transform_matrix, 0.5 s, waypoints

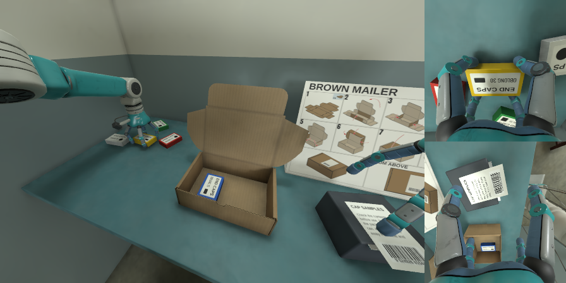R 359 -189 962, 0 1 -100, -69 72 1, 126, tips 0 -73 123, 73 0 123, 0 72 123, -72 0 123. L 536 487 801, 0 -1 -100, -65 76 -1, 78, tips 0 48 123, 45 0 123, 0 -43 123, -42 0 123. Base. Head 21 35. Camera 159 31 1141, 77 29 -57, 35 -94 0
right matrix: -0.721 -0.693 -0.002 0.359 -0.693 0.721 0.007 -0.189 -0.003 0.006 -1.000 0.962; gripper: 0.126; thumb: 0.000 -0.073 0.123; index: 0.073 0.000 0.123; middle: 0.000 0.072 0.123; ring: -0.072 0.000 0.123
left matrix: -0.758 -0.652 0.002 0.536 -0.652 0.758 -0.012 0.487 0.007 -0.011 -1.000 0.801; gripper: 0.078; thumb: 0.000 0.048 0.123; index: 0.045 0.000 0.123; middle: 0.000 -0.043 0.123; ring: -0.042 0.000 0.123
base: 0.000 0.000 0.000
head: 0.361 0.603

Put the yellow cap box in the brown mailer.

right matrix: -0.721 -0.693 -0.001 0.359 -0.693 0.721 0.006 -0.189 -0.004 0.005 -1.000 0.962; index: 0.074 0.000 0.123; middle: 0.000 0.072 0.124; ring: -0.072 0.000 0.124
left matrix: -0.840 -0.542 0.002 0.514 -0.542 0.840 -0.018 0.448 0.008 -0.017 -1.000 0.839; gripper: 0.063; thumb: 0.000 0.041 0.123; index: 0.029 0.000 0.121; middle: 0.000 -0.029 0.121; ring: -0.029 0.000 0.121
head: 0.360 0.604
